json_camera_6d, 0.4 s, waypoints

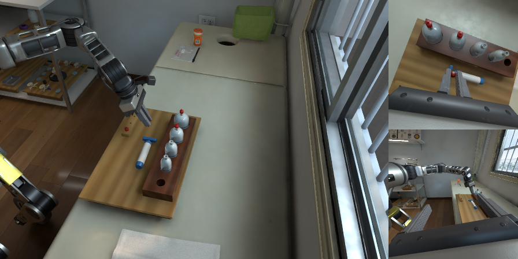R -458 110 617, 27 -61 75, 95 3 -32, 110. L -160 -31 1020, 38 69 61, -10 69 -72, 13. Base. Camera 1510, 5 -72 -69
{"right": {"position": [-0.458, 0.110, 0.617], "rotation": [-0.173, -0.795, -0.582, 0.946, 0.031, -0.323], "gripper": 0.110}, "left": {"position": [-0.160, -0.031, 1.020], "rotation": [0.921, -0.210, -0.328, -0.098, 0.690, -0.717], "gripper": 0.013}, "base": [0.000, 0.000, 0.000]}

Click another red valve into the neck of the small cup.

{"right": {"position": [-0.458, 0.110, 0.617], "rotation": [-0.173, -0.794, -0.582, 0.946, 0.031, -0.323], "gripper": 0.110}, "left": {"position": [-0.103, -0.005, 0.963], "rotation": [0.904, -0.152, -0.399, -0.201, 0.674, -0.711], "gripper": 0.000}, "base": [0.000, 0.000, 0.000]}
